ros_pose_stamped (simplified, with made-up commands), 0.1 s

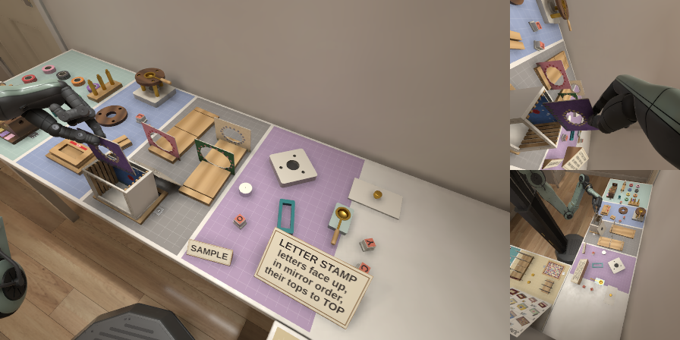R 471 -14 226, -8 -75 -66, 94 -28 20, 0, tips 19 49 148, 22 64 150, 8 54 76, -13 51 67. Base. Camera 155 -409 619, 61 9 -78, 20 -98 5
pose: {position: {x: 0.4710, y: -0.0137, z: 0.2259}, orientation: {x: 0.752, y: 0.512, z: -0.267, w: 0.317}}
gripper: {position: 0.0000}
thumb: {thumb_x: 0.0192, thumb_y: 0.0486, thumb_z: 0.1484}
index: {index_x: 0.0221, index_y: 0.0645, index_z: 0.1502}
middle: {middle_x: 0.0079, middle_y: 0.0543, middle_z: 0.0756}
ring: {ring_x: -0.0134, ring_y: 0.0513, ring_z: 0.0669}
base: {forward: 0.0000, left: 0.0000, turn_left: 0.000}

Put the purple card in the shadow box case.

pose: {position: {x: 0.4767, y: -0.0147, z: 0.2237}, orientation: {x: 0.752, y: 0.516, z: -0.279, w: 0.302}}
thumb: {thumb_x: 0.0205, thumb_y: 0.0580, thumb_z: 0.1454}
index: {index_x: 0.0233, index_y: 0.0561, index_z: 0.1466}
middle: {middle_x: 0.0079, middle_y: 0.0534, middle_z: 0.0761}
ring: {ring_x: -0.0134, ring_y: 0.0509, ring_z: 0.0671}
